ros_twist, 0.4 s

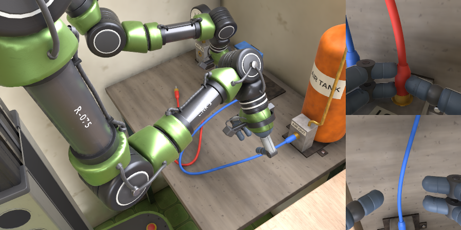R 446 -143 123, 4 11 -99, -10 99 10, 38, tips 0 -29 129, 12 27 130, -12 27 130. L 556 144 50, 6 -43 -90, -2 90 -43, 6, tips 0 10 125, 12 -14 130, -12 -13 130. Base. Camera 111 -561 794, 22 66 -72, 91 -41 -11

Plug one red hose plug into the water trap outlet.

right_twist: {linear: {x: 0.003, y: 0.001, z: -0.001}, angular: {x: 0.00, y: 0.00, z: 0.00}}
right_gripper: {position: 0.039}
right_thumb: {thumb_x: 0.000, thumb_y: 0.000, thumb_z: 0.000}
right_index: {index_x: 0.000, index_y: 0.000, index_z: 0.000}
right_middle: {middle_x: 0.000, middle_y: 0.000, middle_z: 0.000}
left_twist: {linear: {x: -0.026, y: -0.002, z: -0.007}, angular: {x: 0.00, y: 0.00, z: 0.00}}
left_gripper: {position: 0.000}
left_thumb: {thumb_x: 0.000, thumb_y: 0.000, thumb_z: 0.000}
left_index: {index_x: 0.000, index_y: 0.000, index_z: 0.000}
left_middle: {middle_x: 0.000, middle_y: 0.000, middle_z: 0.000}
cmd_vel: {linear: {x: 0.002, y: 0.000}, angular: {z: -0.001}}
